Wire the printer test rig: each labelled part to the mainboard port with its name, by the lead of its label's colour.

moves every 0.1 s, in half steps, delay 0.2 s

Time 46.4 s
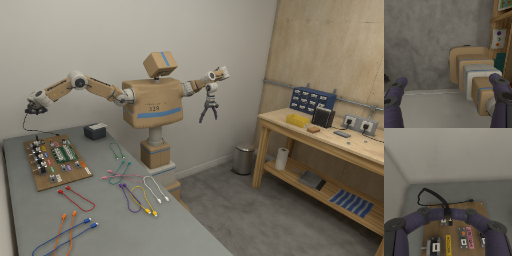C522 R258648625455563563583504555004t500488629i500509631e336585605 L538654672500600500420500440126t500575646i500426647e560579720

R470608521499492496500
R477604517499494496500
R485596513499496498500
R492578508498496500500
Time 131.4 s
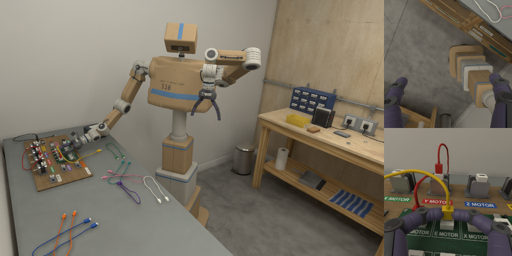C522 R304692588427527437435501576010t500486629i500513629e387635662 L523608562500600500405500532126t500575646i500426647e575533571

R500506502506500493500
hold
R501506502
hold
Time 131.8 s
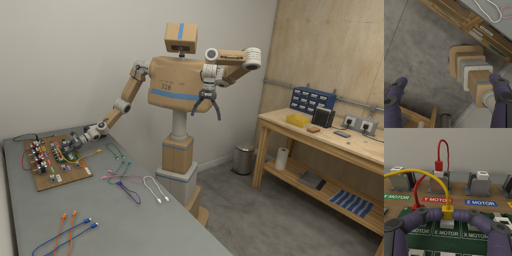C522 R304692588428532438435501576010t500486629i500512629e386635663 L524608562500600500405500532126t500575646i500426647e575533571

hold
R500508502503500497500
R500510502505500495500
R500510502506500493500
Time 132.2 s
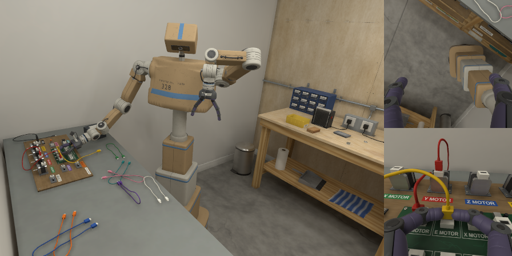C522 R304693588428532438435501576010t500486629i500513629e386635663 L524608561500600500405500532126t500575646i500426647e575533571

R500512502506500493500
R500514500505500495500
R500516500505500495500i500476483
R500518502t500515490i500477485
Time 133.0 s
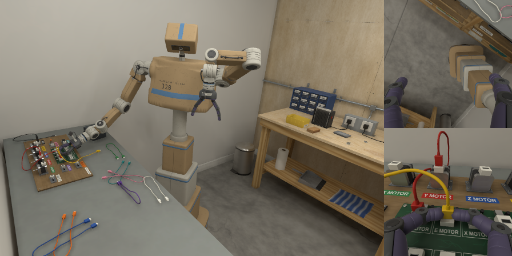C522 R304694588430538440435501576010t500486629i500513629e385634663 L524608562500600500405500532126t500575646i500426647e575533571

R500506502t500512493i500481489
R500498502t500504498i500493497
Rt500499500i500501500
R501496502t500497500i500503500
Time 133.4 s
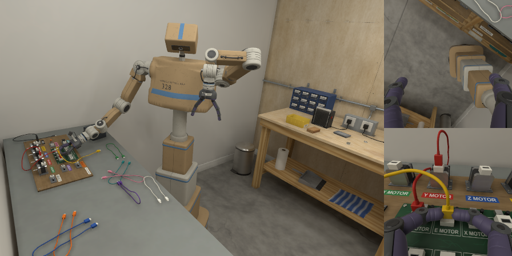C522 R304694588431540440435501576010t500486629i500513629e385635664 L524609561500600500405500532126t500575646i500426647e575533571

R505494505t500495501i500504500
R512490511t500494500i500506500e501504521
R518482517i500505501
R521474522t500498500
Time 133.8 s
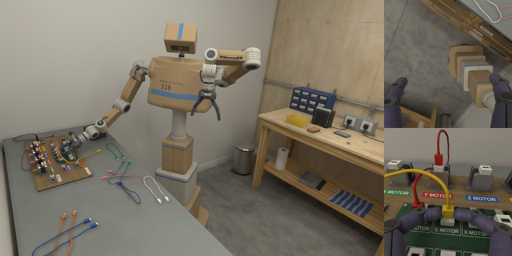C522 R305693589431540440435501576019t500481630i500517629e386635667 L523608561500600500405500532126t500575646i500426647e575533571

R517480515
hold
hold
hold
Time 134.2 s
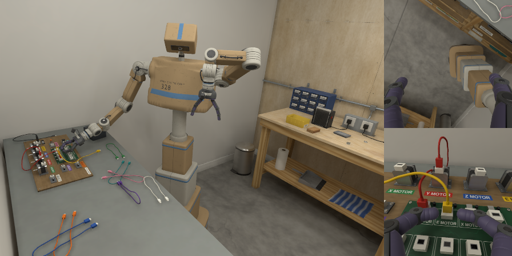C522 R308690591430540440435501576025t500479630i500520630e387636674 L523608562500600500405500532126t500575646i500426647e575533571

hold
R503488505
R506474508
R508452510
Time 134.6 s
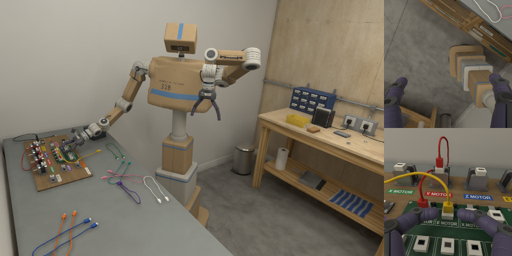C522 R308690591430540440435501576025t500479630i500520630e387636674 L523608561500600500405500532126t500575646i500426647e575533571

R508432510
R506416510
R504414507
R503430503e486490523
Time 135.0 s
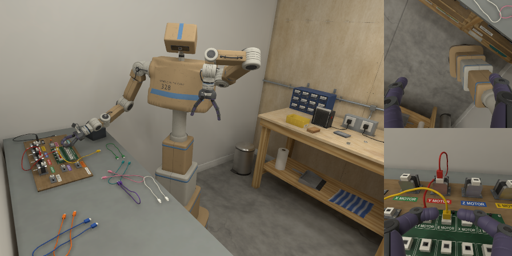C522 R309677593430540440435501576025t500479630i500520630e387636682 L523608562500600500405500532126t500575646i500426647e575533571

R501452502
R502476500
hold
hold
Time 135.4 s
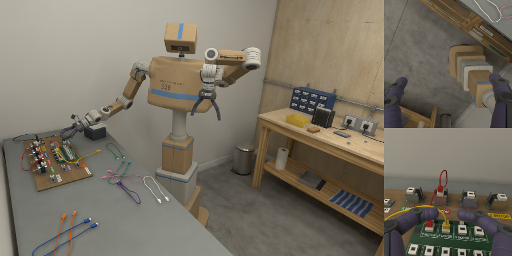C522 R310667593430540440435501576025t500479630i500520630e385634686 L523608562500600500405500532126t500575646i500426647e575533571

hold
B499499503
B497497511
B494494523
R501496504 B491490536
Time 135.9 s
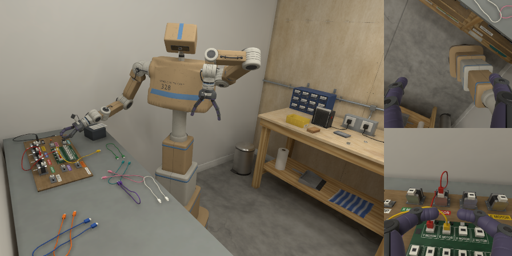C522 R310667591431540439434501575025t500479630i500520630e385634686 L524608562500600500405500531126t500575646i500426647e576533573

B487486548
B485483558
B483481566
B481479572
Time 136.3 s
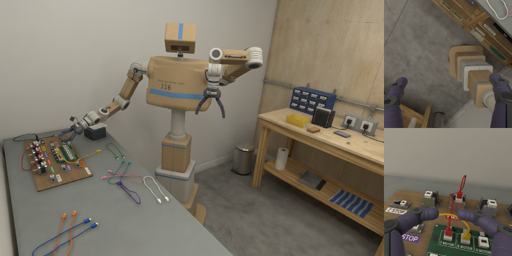C522 R317667576440540431425501566025t500479630i500520630e378634679 L533608575500600500402500518126t500575646i500426647e583533592

B480478577
B480477579
B480477580
B480477580
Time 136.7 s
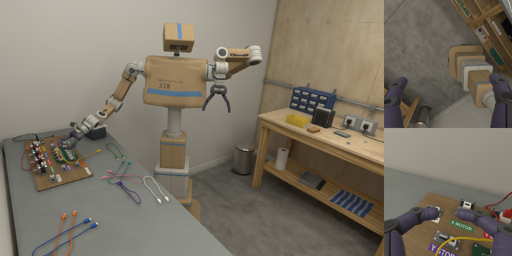C522 R332667551456540420413501548025t500479630i500520630e369634665 L543608597500600500400500496126t500575646i500426647e588533624

B481478574
B482480568
B484483560
B487485552
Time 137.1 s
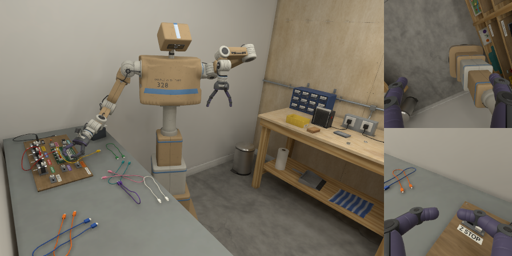C522 R352667530475540412404501528025t500479630i500520630e364634649 L548608621500600500403500475126t500575646i500426647e586533658

B489488542
B493492529
B496495517
hold
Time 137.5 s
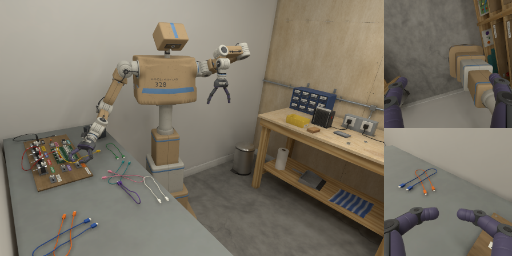C522 R365667520486540409401501516025t500479630i500520630e363634640 L548608635500600500407500463126t500575646i500426647e582533676

hold
hold
hold
hold
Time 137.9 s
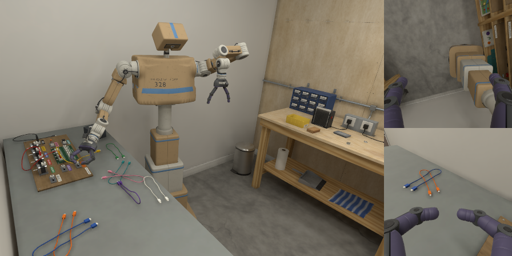C522 R367667519487540409401501515025t500479630i500520630e362634639 L548608636500600500408500462126t500575646i500426647e581533678

hold
hold
hold
R502496500502494509500
R506496500504488517500
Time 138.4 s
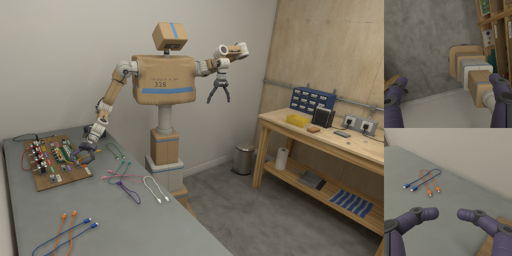C522 R366667519487540409401501515025t500479630i500520630e362634639 L548608636500600500408500462126t500575646i500426647e581533678

R509500496506476532500
R512502495509466546500
R511502497513460557500
R513504499514456561500
